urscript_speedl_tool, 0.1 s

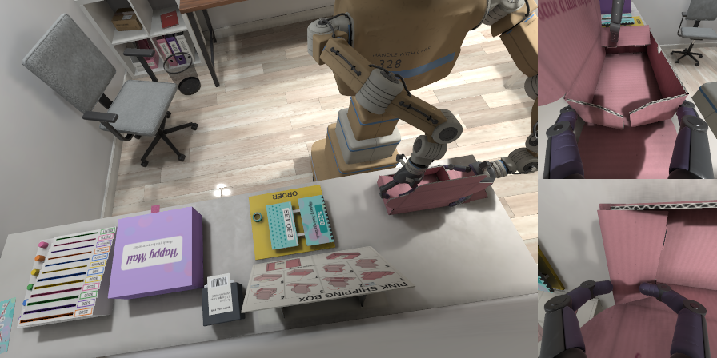R 335 906 350, -21 94 -28, 97 23 5, 34, tips 0 -27 131, 0 23 131. L 531 937 401, -88 47 -12, -13 1 99, 126, tips 0 74 146, 0 -75 145. Base. Camera 1767, -11 89 44, 99 12 0

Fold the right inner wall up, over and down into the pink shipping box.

speedl(in_tool([0.003, 0.032, -0.005, 0.00, 0.00, 0.00]), a=5) # right
rq_move(210) # right
set_thumb([0.000, 0.000, 0.000]) # right
set_index([0.000, 0.000, 0.000]) # right
speedl(in_tool([0.000, 0.000, 0.000, 0.00, 0.00, 0.00]), a=5) # left
rq_move(17) # left
set_thumb([0.000, 0.000, 0.000]) # left
set_index([0.000, 0.000, 0.000]) # left
set_base([0.000, 0.000, 0.00])
